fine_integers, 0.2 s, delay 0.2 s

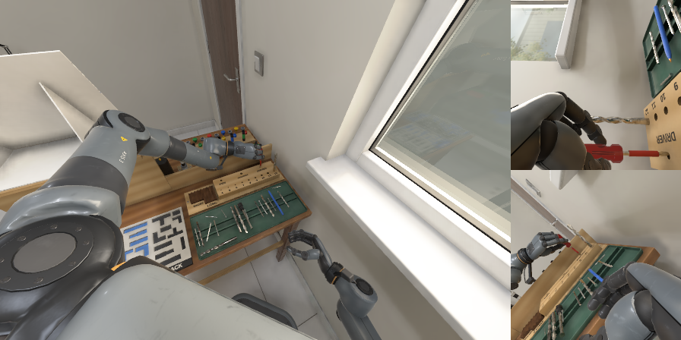R 364 -19 57, -9 98 -17, 99 6 -16, 30, tips 17 23 123, 26 70 125, 6 70 124, -15 70 121. L 681 209 125, 74 -39 -54, 22 91 -35, 6, tips 17 -30 124, 25 -60 125, 6 -45 64, -14 -42 56. Base. Head 20 48. Camera 124 27 666, 63 23 -74, 34 -94 0
36351,-1880,5739,-13559,-12552,-9495,3031,1703,2338,12347,2563,7006,12461,560,7031,12447,-1465,7014,12115,68077,20889,12469,544,21937,-5238,583,1688,-3004,12362,2463,-5960,12482,560,-4514,6353,-1352,-4238,5635,0,0,0,3522,8384

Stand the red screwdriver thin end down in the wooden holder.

36351,-1892,5740,-13558,-12552,-9496,3069,1711,2304,12383,2559,6971,12467,560,6993,12458,-1485,7036,12121,68039,20849,11675,507,21885,-5318,0,2006,-4369,12009,2371,-4741,12066,560,-4523,6355,-1333,-4202,5703,-3,0,-1,3519,8383
